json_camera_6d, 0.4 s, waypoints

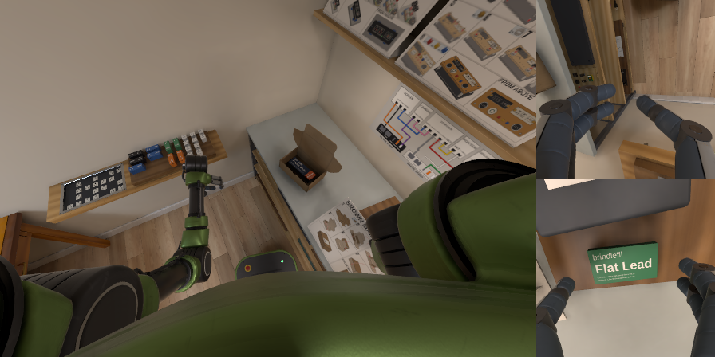R 644 349 855, 6 44 90, 92 -37 12, 116, tips 0 -67 145, 12 66 147, -12 66 147. L -256 40 891, 35 30 89, -91 34 24, 23, tips 0 21 146, 12 -19 147, -12 -20 147. Base. Camera 995, 0 -47 -88
{"right": {"position": [0.644, 0.349, 0.855], "rotation": [-0.386, -0.816, 0.429, 0.920, -0.373, 0.118], "gripper": 0.116, "thumb": [0.000, -0.067, 0.145], "index": [0.012, 0.066, 0.147], "middle": [-0.012, 0.066, 0.147]}, "left": {"position": [-0.256, 0.040, 0.891], "rotation": [0.231, 0.891, -0.391, -0.908, 0.342, 0.242], "gripper": 0.023, "thumb": [0.000, 0.021, 0.146], "index": [0.012, -0.019, 0.147], "middle": [-0.012, -0.020, 0.147]}, "base": [0.000, 0.000, 0.000]}

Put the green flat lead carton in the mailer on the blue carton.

{"right": {"position": [0.651, 0.373, 0.899], "rotation": [-0.386, -0.818, 0.427, 0.922, -0.348, 0.168], "gripper": 0.116, "thumb": [0.000, -0.067, 0.145], "index": [0.012, 0.066, 0.147], "middle": [-0.012, 0.066, 0.147]}, "left": {"position": [-0.256, 0.040, 0.891], "rotation": [0.231, 0.891, -0.391, -0.907, 0.342, 0.244], "gripper": 0.024, "thumb": [0.000, 0.021, 0.146], "index": [0.012, -0.020, 0.147], "middle": [-0.012, -0.020, 0.147]}, "base": [0.000, 0.000, 0.000]}
